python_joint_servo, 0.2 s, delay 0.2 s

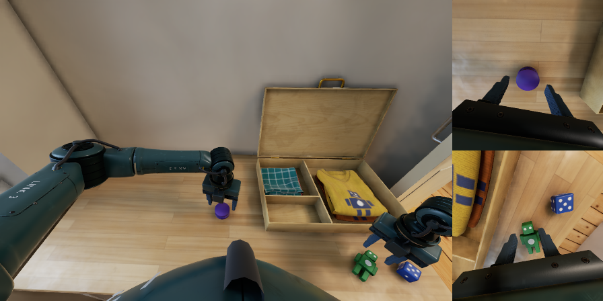R joints 61 88 -94 116 -106 62 81, 305 -414 792, -1 0 -100, -76 -65 0, 44. L joints 71 21 -96 94 -108 79 66, 421 42 796, 0 0 -100, -17 -98 0, 73. Torso joints 388. Base. Head 4 42. Camera 113 6 1323, 74 5 -67, 7 -100 0
right.servo_j([1.070, 1.538, -1.640, 2.028, -1.854, 1.076, 1.419])
right.gripper.move(0.044)
left.servo_j([1.245, 0.362, -1.672, 1.635, -1.892, 1.387, 1.145])
left.gripper.move(0.073)
torso.move(0.388)
base.move(0.000, 0.000, 0.000)
head.move(0.070, 0.732)

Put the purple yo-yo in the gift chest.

right.servo_j([1.020, 1.485, -1.668, 1.962, -1.892, 1.002, 1.429])
left.servo_j([1.196, 0.344, -1.694, 1.577, -1.933, 1.339, 1.153])
left.gripper.move(0.071)
head.move(0.069, 0.732)
